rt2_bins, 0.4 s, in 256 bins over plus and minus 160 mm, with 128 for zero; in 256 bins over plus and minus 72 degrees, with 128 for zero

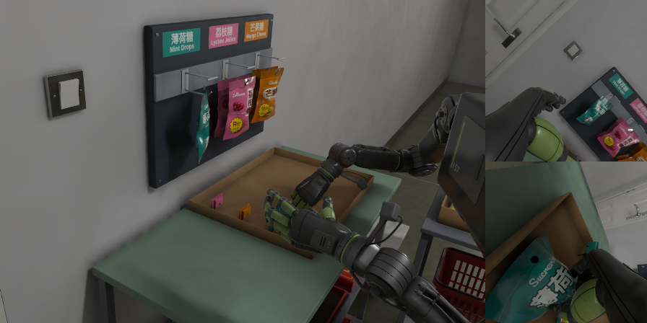R 413 -273 18, 38 -20 -90, 44 90 -2, 13, tips 14 22 124, 16 57 124, 6 44 69, -10 41 62, -22 40 56. L 456 129 290, 23 -97 2, -97 -23 -10, 96, tips 15 12 123, 21 -106 124, 4 -106 125, -13 -107 122, -28 -104 102. Base. Camera 524 874 699, 6 -91 -41, -99 -10 6

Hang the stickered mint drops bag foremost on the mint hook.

0 128 128 136 128 128 128 219 128 128 128 128 128 128 128 128 129 128 128 129 128 127 129 128 128 128 128 128 128 0 128 128 128 128 128 128 128 128 128 128 128 128 128 128 128 128 128 128
